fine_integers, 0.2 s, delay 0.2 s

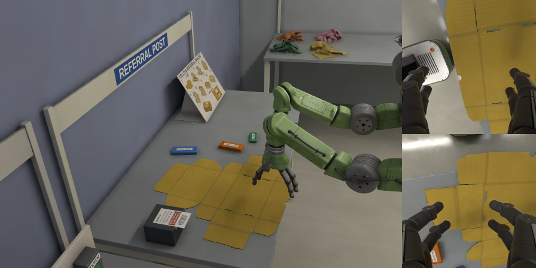R 535 -176 910, 12 12 -99, 12 98 13, 74, tips 18 -49 147, 18 41 147, -18 41 147, -18 -41 147. L 502 52 905, -1 0 -100, 95 -31 -1, 126, tips 18 74 147, 18 -74 147, -18 -74 147, -18 74 147. Base. Camera 394 1183 1763, 28 -83 -49, -96 -29 -6
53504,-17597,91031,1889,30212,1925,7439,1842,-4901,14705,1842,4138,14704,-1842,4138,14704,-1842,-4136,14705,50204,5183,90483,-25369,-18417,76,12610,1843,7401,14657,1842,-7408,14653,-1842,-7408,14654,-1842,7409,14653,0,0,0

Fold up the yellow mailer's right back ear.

53882,-17689,91032,2085,30124,1976,6229,1842,-4332,14606,1842,3736,14607,-1842,3737,14607,-1842,-3735,14607,52966,4342,88718,-18572,-25403,59,12610,1842,7401,14657,1842,-7408,14653,-1842,-7408,14653,-1842,7408,14653,1,-3,2
